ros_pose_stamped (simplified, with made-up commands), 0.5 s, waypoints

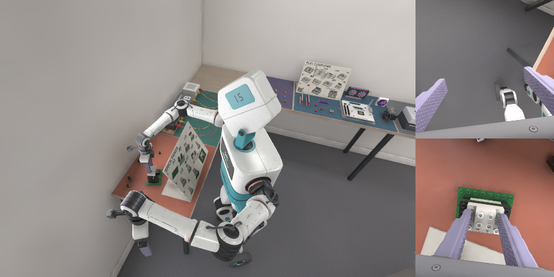R 543 -247 908, 1 0 -100, -21 -98 0, 45. L 532 255 1149, 0 0 -100, 0 -100 0, 128. Base. Camera 400 601 2029, -17 -67 -73, -98 21 4
right_pose: {position: {x: 0.5431, y: -0.2465, z: 0.9076}, orientation: {x: 0.994, y: -0.106, z: 0.004, w: 0.002}}
right_gripper: {position: 0.0448}
left_pose: {position: {x: 0.5320, y: 0.2554, z: 1.1487}, orientation: {x: -1.000, y: 0.000, z: 0.000, w: 0.000}}
left_gripper: {position: 0.1280}
base: {forward: 0.0000, left: 0.0000, turn_left: 0.000}

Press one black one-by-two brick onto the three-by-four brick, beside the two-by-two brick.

right_pose: {position: {x: 0.5429, y: -0.2465, z: 0.9272}, orientation: {x: 0.994, y: -0.106, z: 0.004, w: 0.002}}
right_gripper: {position: 0.0472}
left_pose: {position: {x: 0.5319, y: 0.2555, z: 1.1485}, orientation: {x: -1.000, y: 0.000, z: 0.000, w: 0.000}}
base: {forward: -0.0001, left: 0.0000, turn_left: 0.000}
